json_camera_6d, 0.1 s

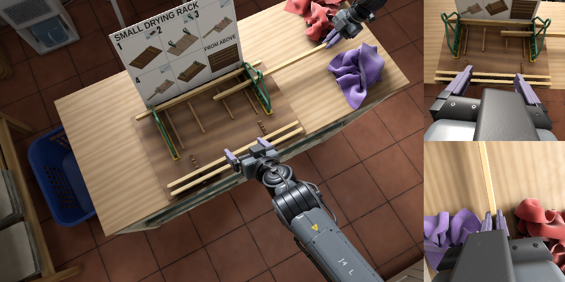R 448 -376 1082, -36 43 83, -45 -86 25, 11. L 94 22 815, -30 -36 89, 93 -32 19, 94. Base. Camera 1880, 0 -27 -96
{"right": {"position": [0.448, -0.376, 1.082], "rotation": [-0.818, 0.287, -0.499, -0.452, -0.857, 0.248], "gripper": 0.011}, "left": {"position": [0.094, 0.022, 0.815], "rotation": [-0.215, -0.879, -0.426, 0.930, -0.318, 0.187], "gripper": 0.094}, "base": [0.000, 0.000, 0.000]}

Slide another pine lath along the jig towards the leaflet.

{"right": {"position": [0.403, -0.354, 1.080], "rotation": [-0.811, 0.279, -0.514, -0.452, -0.857, 0.247], "gripper": 0.000}, "left": {"position": [0.094, 0.022, 0.814], "rotation": [-0.215, -0.879, -0.426, 0.930, -0.318, 0.186], "gripper": 0.094}, "base": [0.000, 0.000, 0.000]}
